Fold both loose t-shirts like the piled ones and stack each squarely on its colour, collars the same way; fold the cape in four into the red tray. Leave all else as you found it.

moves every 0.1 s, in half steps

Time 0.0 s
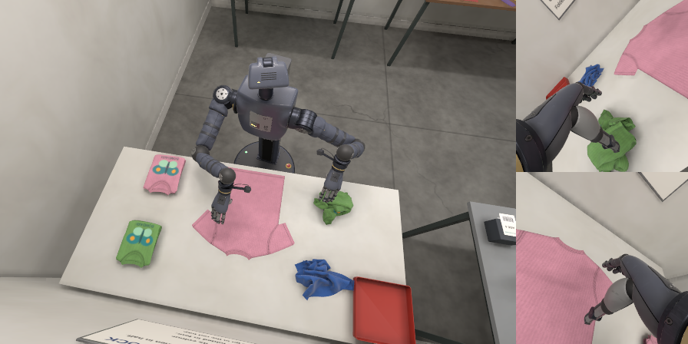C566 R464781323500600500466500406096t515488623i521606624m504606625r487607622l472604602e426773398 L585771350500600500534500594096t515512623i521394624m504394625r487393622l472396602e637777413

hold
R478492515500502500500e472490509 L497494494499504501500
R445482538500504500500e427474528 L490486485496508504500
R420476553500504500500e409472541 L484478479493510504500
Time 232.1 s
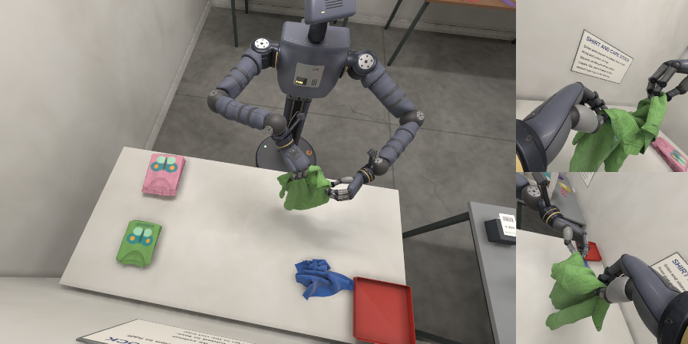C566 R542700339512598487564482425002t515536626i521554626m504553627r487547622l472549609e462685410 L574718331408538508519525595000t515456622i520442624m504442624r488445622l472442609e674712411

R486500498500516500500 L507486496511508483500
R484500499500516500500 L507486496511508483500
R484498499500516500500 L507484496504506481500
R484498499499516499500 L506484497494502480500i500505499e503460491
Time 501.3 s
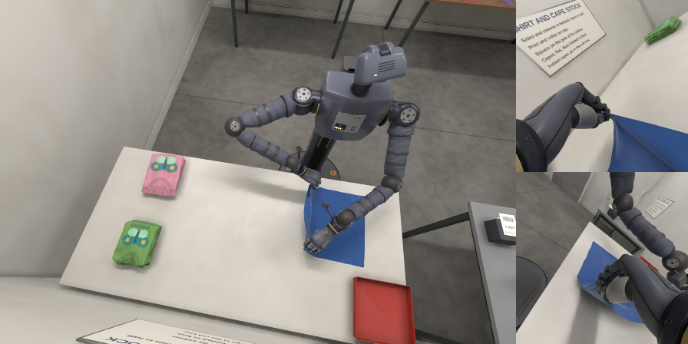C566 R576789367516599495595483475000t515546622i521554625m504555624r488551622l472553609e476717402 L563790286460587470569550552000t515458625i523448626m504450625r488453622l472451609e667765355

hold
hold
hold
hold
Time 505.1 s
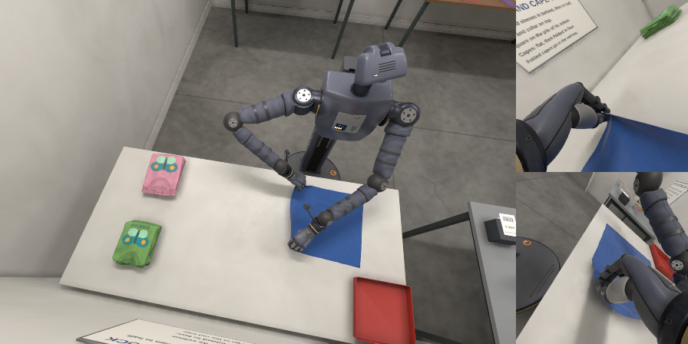C566 R560806371507600497597493475000t515546622i521554625m504555624r488551622l472553609e474720412 L546806288462587469568549555000t515458625i523448626m504450625r488453622l472451609e650763355

R524464495501500501500 L521464495501504499500
R525464494 L524464492501504499500
R527466495501500501500 L525466494501504499500
R527468495 L525466494501504499500
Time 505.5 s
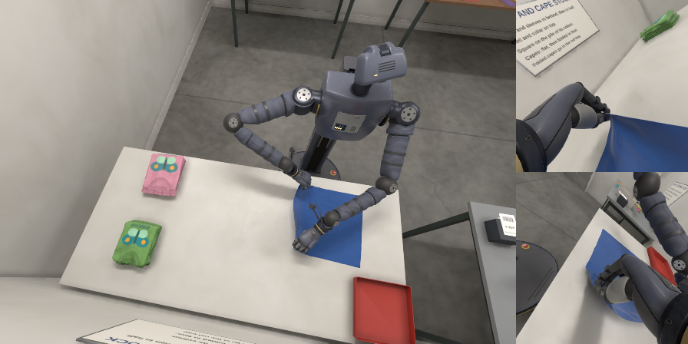C566 R565798370506600498597494475000t515546622i521554625m504555624r488551622l472553609e474718408 L551798287462588471570548553000t515458625i523448626m504450625r488453622l472451609e657759350

R528470494 L527470495501504499500
R530472495500500503500 L528472494501504499500
R531474493 L529474492501504499500
R534474491500500503500 L529474492500504497500
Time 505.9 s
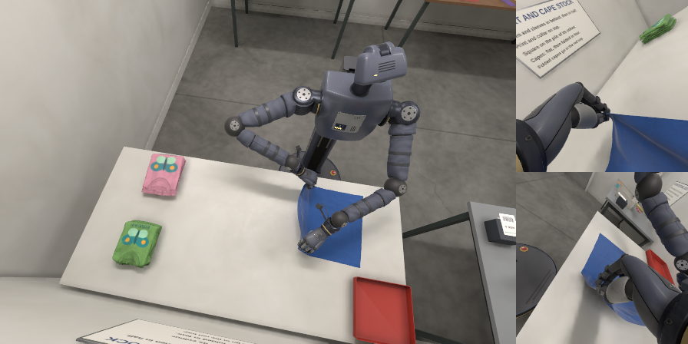C566 R571792369504600498597495475000t515546622i521554625m504555624r488551622l472553609e476718403 L557792285462589473572546551000t515458625i523448626m504450625r488453622l472451609e664754346

R537474490502500504500 L532474492497504497500
R538476492502500504500 L535474492500506497500
R541476492500500506500 L538474492500504497500
R544476492500500506500 L539474490498504496500
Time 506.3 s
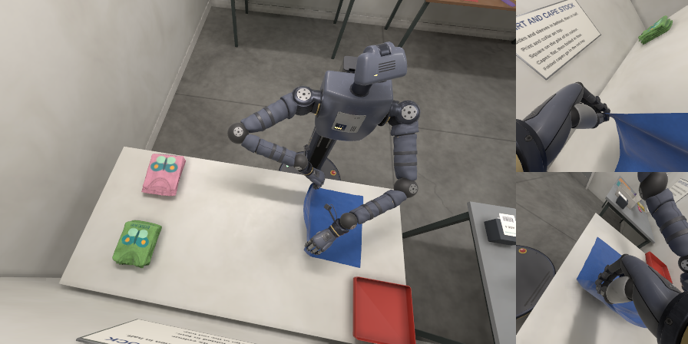C566 R579786367501600499597499475000t515546622i521554625m504555624r488551622l472553609e481718393 L565786284463589473575545549000t515458625i523448626m504450625r488453622l472451609e672748343

R545476490502500504500e538490442 L541478492
R546476489502500504500 L542476490499504499500
R546480489502500504500 L544480489500504497500
R548482490500500506500 L544480489498504496500
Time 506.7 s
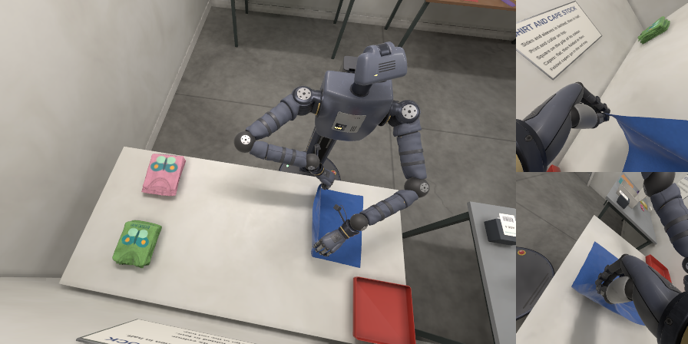C566 R589782364497600500597503475000t515546622i521554625m504555624r488551622l472553609e489716381 L574782282465590473577544546000t515458625i523448626m504450625r488453622l472451609e680741341

R546484489500500506500 L544484489498504496500
R546486489502500504500 L544486492498504496500
R548490490502500504500 L544488489498504496500
R545494490500500506500 L542492490500504497500
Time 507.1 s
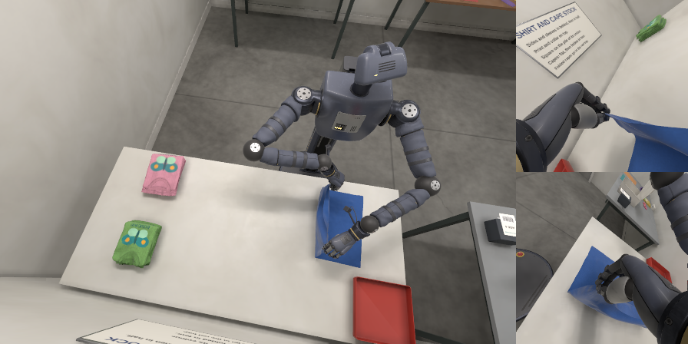C566 R599779362493600501597507475000t515546622i521554625m504555624r488551622l472553609e500716370 L583779279467590473580542543000t515458625i523448626m504450625r488453622l472451609e688734341

R542496490500500506500 L541496492499504499500
R542500490502500504500 L539500493497504497500
R542504490503500506500 L538504492497504497500
R544506492502500507500e553496467 L539504490496502499500
